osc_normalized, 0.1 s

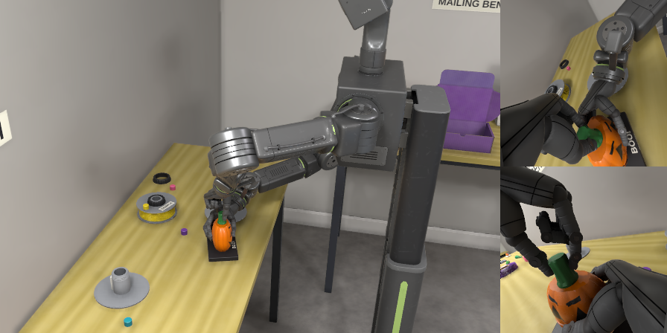R 430 93 55, -28 84 -47, 95 31 0, 52, tips 13 6 104, 17 71 105, 4 70 105, -11 69 102, -23 66 92. L 428 93 121, -7 8 -99, -66 74 10, 6, tips 14 -28 104, 13 -54 105, 6 -38 53, -8 -34 48, -18 -34 44. Base. Camera 83 1429 1000, 17 -87 -46, -98 -20 2

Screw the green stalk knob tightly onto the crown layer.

[0.000, 0.000, 0.000, 0.000, 0.000, 0.000, 0.07, 0.000, 0.000, 0.000, 0.000, 0.000, 0.000, 0.000, 0.000, 0.000, 0.000, 0.000, 0.000, 0.000, 0.000, 0.000, -0.002, -0.003, -0.003, -0.004, 0.001, -0.116, 1.00, 0.000, 0.000, 0.000, 0.000, 0.000, 0.000, 0.000, 0.000, 0.000, 0.000, 0.000, 0.000, 0.000, 0.000, 0.000, 0.000, 0.000, 0.000]
